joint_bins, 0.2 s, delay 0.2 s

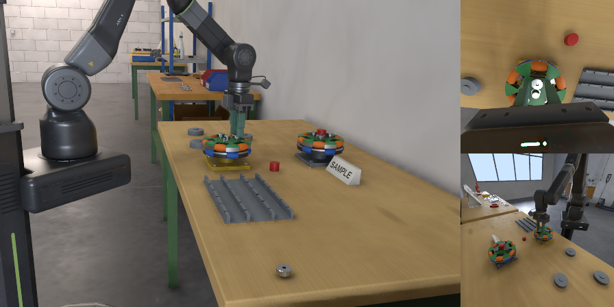R joints 29 40 91 0 49 -1, 444 -288 104, -1 0 -100, -46 -89 0, 31. Torso joints 480. Base. Camera -584 -1010 388, 78 56 -27, 59 -80 3

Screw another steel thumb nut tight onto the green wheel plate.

128 128 128 128 128 48 73 128 128 128 128
